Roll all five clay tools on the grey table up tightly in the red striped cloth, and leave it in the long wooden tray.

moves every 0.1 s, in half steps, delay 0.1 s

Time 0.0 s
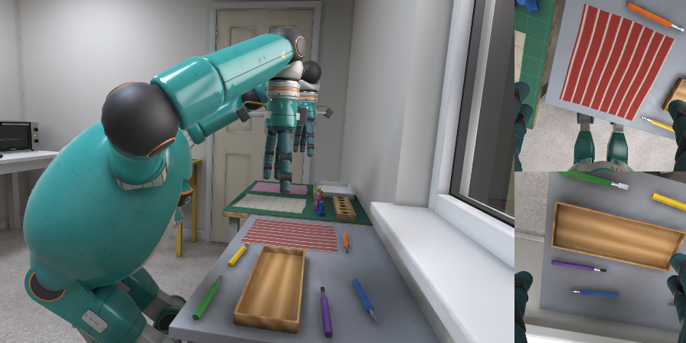C508 R512526400499600500491500600126t500425646i512574647m488574647e464501354 L540520505501600500509500400126t500575645i512426647m488426647e498476565

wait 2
R504502503500502498500
R508502503501502496500
R513504506503504494500
R517506511505506493500
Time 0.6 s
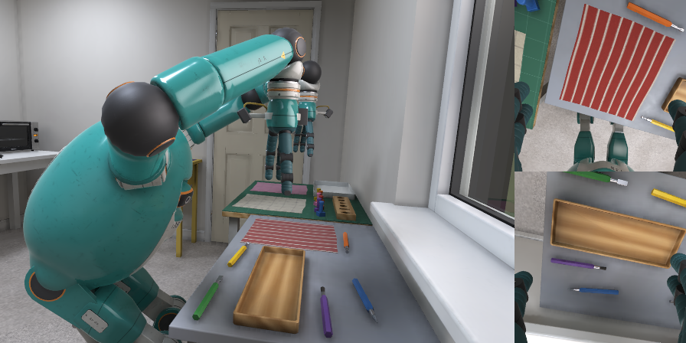C508 R514526400502600501493500600126t500425646i512574647m488574647e464501354 L540520505501600500509500400126t500575645i512426647m488426647e498476565

R522508512506508489500
R528510515506508487500
R534510517506510485500
R539508520509512481500
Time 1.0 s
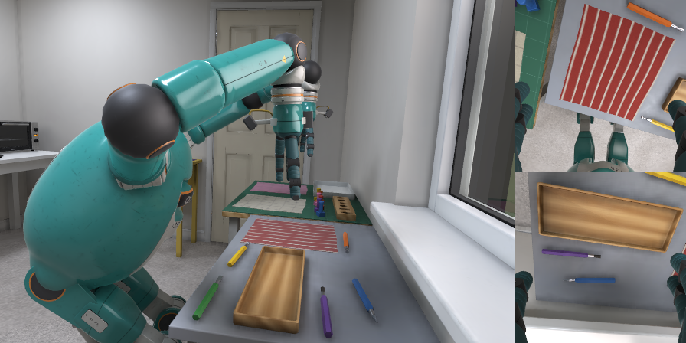C508 R519528403510599504498496600126t500425646i512574647m488574647e464501354 L540520505501600500509500400126t500575645i512426647m488426647e498476565

R543508523511512480500
R547508524512512478500
R551506526514512476500
R552502530516512474500
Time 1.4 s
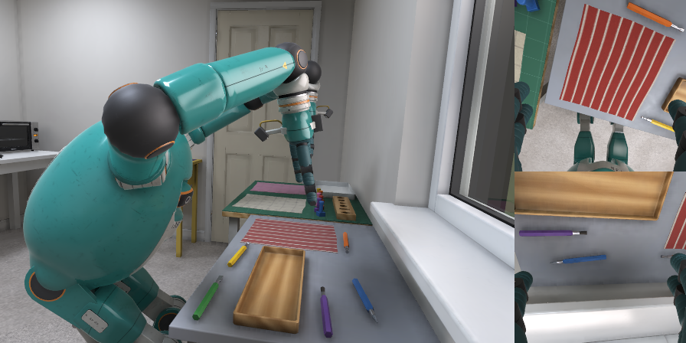C508 R529530408525596510506488599126t500425646i512574647m488574647e464501354 L540520505501600500509500400126t500575645i512426647m488426647e498476565

R556500533518512473500
R557496535521510471500e507516497
R557490539521508469500
R554486543523506467500
